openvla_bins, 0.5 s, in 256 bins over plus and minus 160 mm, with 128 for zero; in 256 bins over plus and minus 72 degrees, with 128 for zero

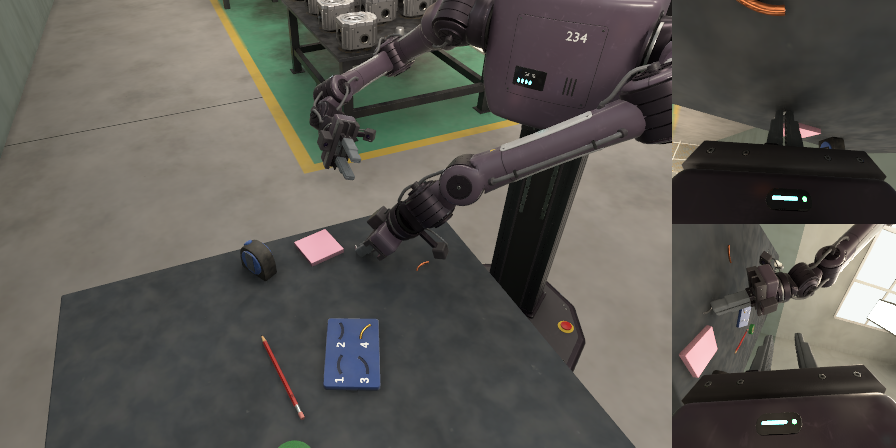R 32 -116 985, 25 62 -75, 29 -78 -55, 30. L 56 51 996, -51 41 76, -51 57 -64, 3. Camera 698, -4 -76 -64

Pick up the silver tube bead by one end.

128 128 128 128 128 128 70 128 113 115 130 125 126 1
